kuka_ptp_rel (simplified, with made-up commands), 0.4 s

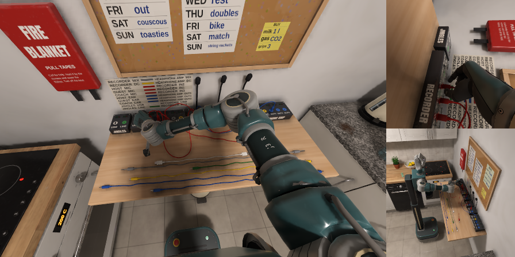R joints 80 6 -114 83 2 -52 48, 639 158 992, 76 -22 -61, 39 91 16, 8, tips 15 31 125, 16 64 125, 7 43 73, -10 41 64, -22 39 58. Torso joints 821. Base. Head -7 52. Camera 130 -10 1536, 61 -7 -79, -12 -99 0

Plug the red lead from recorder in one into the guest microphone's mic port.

PTP_REL {A1 3.11, A2 5.08, A3 1.78, A4 15.47, A5 3.81, A6 -12.70, A7 1.18}
GRIP(7.7)
SET_middle({middle_x 0.0, middle_y -0.2, middle_z 0.9})
SET_ring({ring_x 0.0, ring_y -1.2, ring_z 1.8})
SET_little({little_x -0.1, little_y 0.0, little_z 1.0})
